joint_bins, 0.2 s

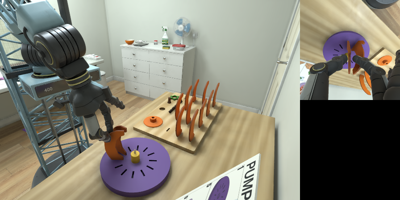R joints 52 32 49 119 -17 34 -124, 635 -53 141, 13 23 -97, -64 76 10, 12, tips 0 -18 176, 30 121 160, 0 17 178, -30 121 160. Torso joints 505. Camera 1031 -283 475, -60 66 -46, 74 67 -1

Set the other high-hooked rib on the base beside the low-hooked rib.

133 120 135 126 134 138 127 20 128 128 128 128 128 128 128 128 128 128 128 128 128
